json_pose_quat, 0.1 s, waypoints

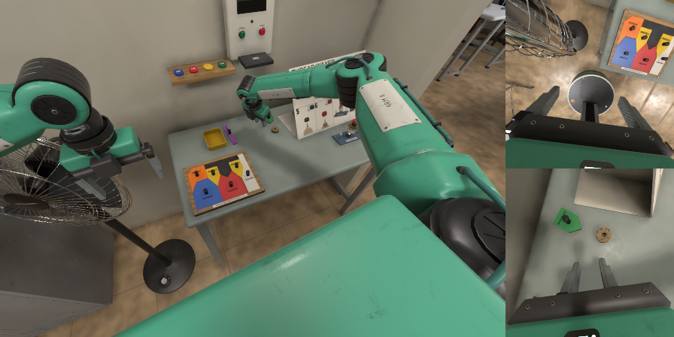R 756 -381 72, 14 -34 -93, -93 -38 0, 34. L 454 96 296, 0 0 -100, 0 -100 0, 110. Camera 124 -33 653, 55 -27 -79, -44 -90 0
{"right": {"position": [0.756, -0.381, 0.072], "rotation": [0.103, 0.815, -0.548, 0.158], "gripper": 0.034}, "left": {"position": [0.454, 0.096, 0.296], "rotation": [0.001, -1.000, -0.001, 0.001], "gripper": 0.110}}

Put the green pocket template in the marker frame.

{"right": {"position": [0.811, -0.446, 0.067], "rotation": [0.130, 0.825, -0.502, 0.223]}}
